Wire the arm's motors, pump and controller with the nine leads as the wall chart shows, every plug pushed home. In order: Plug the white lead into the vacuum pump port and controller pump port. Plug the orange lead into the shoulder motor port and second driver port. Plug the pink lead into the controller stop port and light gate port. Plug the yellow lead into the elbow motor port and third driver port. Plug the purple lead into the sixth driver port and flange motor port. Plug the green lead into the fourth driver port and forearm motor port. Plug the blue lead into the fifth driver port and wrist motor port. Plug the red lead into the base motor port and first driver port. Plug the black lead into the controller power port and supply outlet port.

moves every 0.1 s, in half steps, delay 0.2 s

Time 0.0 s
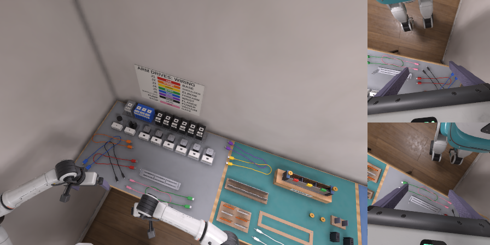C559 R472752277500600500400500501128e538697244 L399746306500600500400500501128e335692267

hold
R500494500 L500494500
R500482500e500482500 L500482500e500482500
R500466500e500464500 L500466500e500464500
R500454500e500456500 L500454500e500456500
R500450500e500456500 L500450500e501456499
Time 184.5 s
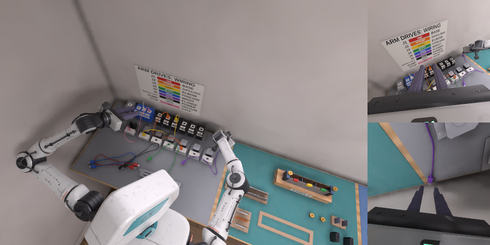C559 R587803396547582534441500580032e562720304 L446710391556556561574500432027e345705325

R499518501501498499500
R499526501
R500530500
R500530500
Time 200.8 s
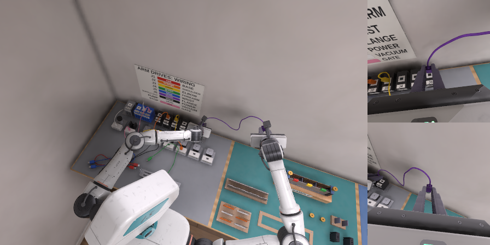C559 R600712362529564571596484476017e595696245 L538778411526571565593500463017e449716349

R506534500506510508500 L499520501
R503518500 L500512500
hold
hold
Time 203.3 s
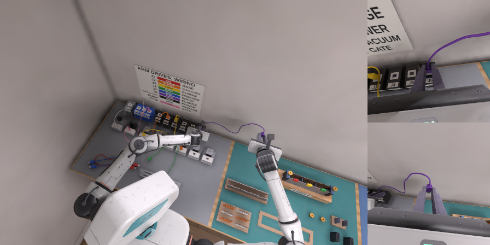C559 R602723362530561574593500463017e596700241 L537791412526570566593500464017e450722348

L499538499
L499542499
L499548499
L502506504499500501500
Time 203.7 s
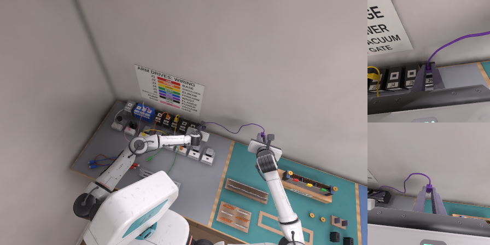C559 R601722361530561574593500463017e596700241 L537791412527569567593500463017e450723348

L500506500494500503500
hold
hold
hold
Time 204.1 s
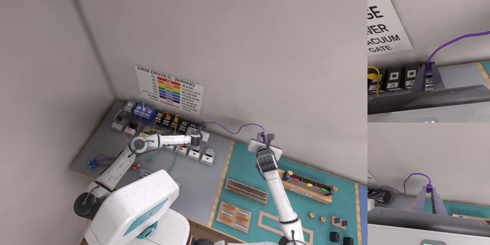C559 R602723362529561574593500463017e596701241 L537791412526570566593500463017e450723348

hold
hold
hold
hold
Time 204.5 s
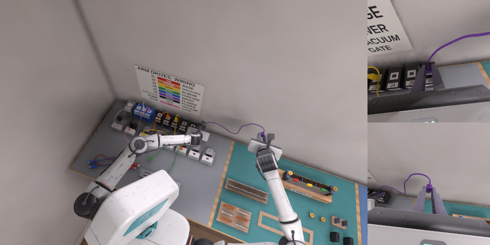C559 R602723362529561574593500463017e596700241 L537791412526570566593500463017e450723348

L500500500500500500500
hold
hold
hold
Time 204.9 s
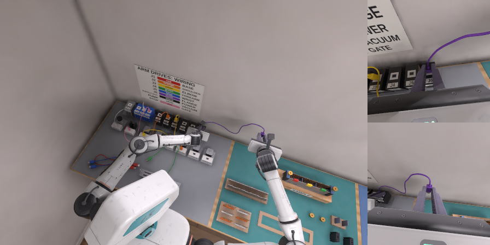C559 R602723362529561574593500463017e596700241 L537791412526570566593500463017e450722348

hold
L500500500500500500510
hold
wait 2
L497494494497500500500
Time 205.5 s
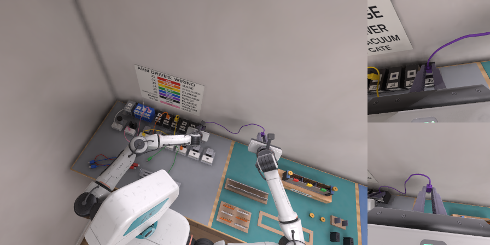C559 R602723362529561574593500463017e596700241 L537791412526570566593500463027e450722348

L490478482496498502500
L482452469
L476422455
R490504499 L462404456
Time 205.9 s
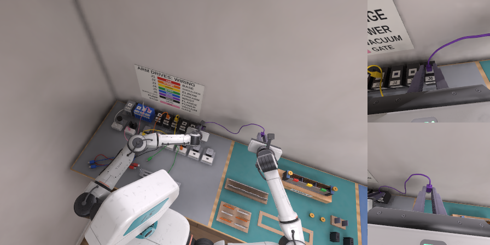C559 R602723362529561574593500463017e596700241 L535786408525571565593500464027e447718350

R474512498 L444400469e433426519
R448522497 L425406481e418428516
R422532495 L409416485e404438514
R405540493 L401426486e398448508
